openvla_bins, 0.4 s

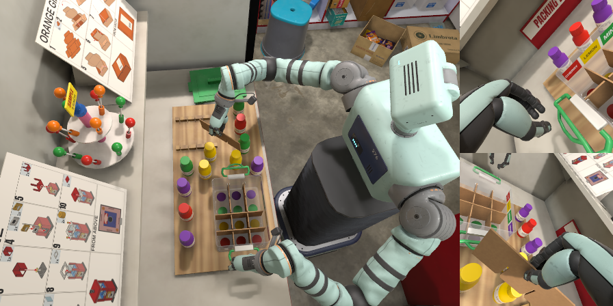R -34 -71 1012, 4 45 89, -60 72 -34, 0, tips 13 33 104, 18 43 106, 3 44 105. L 37 335 890, -1 44 90, 99 -9 5, 14, tips 12 -26 105, 18 -52 105, 3 -53 105. Base. Camera 1109, 1 -44 -90

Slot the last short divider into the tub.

149 182 102 127 104 76 0 128 128 128 128 128 128 128 128 128 128 128 128 128 128 128 45 128 128 128 128 128 128 128 128 128 128 128 128
